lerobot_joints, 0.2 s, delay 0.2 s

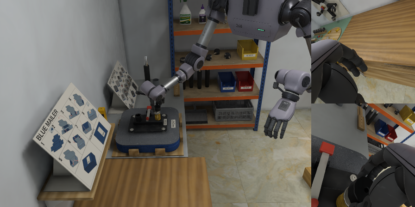R joints 21 8 53 -9 -108 152, 391 -418 208, 0 0 -100, -92 -38 0, 43, tips 15 17 125, 23 73 125, 5 76 126, -12 43 56, -28 40 51. L joints -14 25 134 16 -81 17, 389 330 417, 0 0 -100, -100 0 0, 60, tips 15 -9 125, 24 -85 126, 5 -85 125, -14 -85 122, -36 -85 110. Torso joints 728. Base. Camera 1329 711 1143, -54 -66 -52, -74 67 -7
{"right_j1.pos": 21.5, "right_j2.pos": 8.4, "right_j3.pos": 53.2, "right_j4.pos": -9.0, "right_j5.pos": -107.7, "right_j6.pos": 151.9, "right_grip.pos": 44, "right_thumb_x.pos": 14.8, "right_thumb_y.pos": 17.1, "right_thumb_z.pos": 124.6, "right_index_x.pos": 22.8, "right_index_y.pos": 73.2, "right_index_z.pos": 125.3, "right_middle_x.pos": 5.0, "right_middle_y.pos": 76.1, "right_middle_z.pos": 125.8, "right_ring_x.pos": -11.8, "right_ring_y.pos": 42.7, "right_ring_z.pos": 55.7, "right_little_x.pos": -27.8, "right_little_y.pos": 40.3, "right_little_z.pos": 50.7, "left_j1.pos": -14.4, "left_j2.pos": 24.9, "left_j3.pos": 134.4, "left_j4.pos": 15.7, "left_j5.pos": -80.6, "left_j6.pos": 17.2, "left_grip.pos": 63, "left_thumb_x.pos": 15.3, "left_thumb_y.pos": -9.3, "left_thumb_z.pos": 124.5, "left_index_x.pos": 23.9, "left_index_y.pos": -84.7, "left_index_z.pos": 125.7, "left_middle_x.pos": 5.0, "left_middle_y.pos": -84.7, "left_middle_z.pos": 125.2, "left_ring_x.pos": -14.2, "left_ring_y.pos": -84.8, "left_ring_z.pos": 121.9, "left_little_x.pos": -36.0, "left_little_y.pos": -84.7, "left_little_z.pos": 109.5, "t1.pos": 727.6, "forward.pos": 0.0, "left.pos": 0.0, "turn_left.pos": 0.0}

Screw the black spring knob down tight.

{"right_j1.pos": 12.2, "right_j2.pos": 5.2, "right_j3.pos": 64.5, "right_j4.pos": -25.4, "right_j5.pos": -97.7, "right_j6.pos": 124.3, "right_grip.pos": 59, "right_thumb_x.pos": 15.2, "right_thumb_y.pos": 11.1, "right_thumb_z.pos": 124.6, "right_index_x.pos": 23.9, "right_index_y.pos": 82.3, "right_index_z.pos": 125.4, "right_middle_x.pos": 5.0, "right_middle_y.pos": 84.0, "right_middle_z.pos": 125.9, "right_ring_x.pos": -11.8, "right_ring_y.pos": 41.7, "right_ring_z.pos": 60.7, "right_little_x.pos": -27.8, "right_little_y.pos": 39.3, "right_little_z.pos": 54.7, "left_j1.pos": -14.4, "left_j2.pos": 24.8, "left_j3.pos": 134.4, "left_j4.pos": 15.7, "left_j5.pos": -80.6, "left_j6.pos": 17.2, "left_grip.pos": 62, "left_thumb_x.pos": 15.3, "left_thumb_y.pos": -9.6, "left_thumb_z.pos": 124.5, "left_index_x.pos": 24.0, "left_index_y.pos": -84.5, "left_index_z.pos": 125.7, "left_middle_x.pos": 5.0, "left_middle_y.pos": -84.6, "left_middle_z.pos": 125.2, "left_ring_x.pos": -14.1, "left_ring_y.pos": -84.3, "left_ring_z.pos": 121.8, "left_little_x.pos": -35.9, "left_little_y.pos": -84.7, "left_little_z.pos": 109.5, "t1.pos": 727.5, "forward.pos": -0.2, "left.pos": -0.1, "turn_left.pos": 0.0}
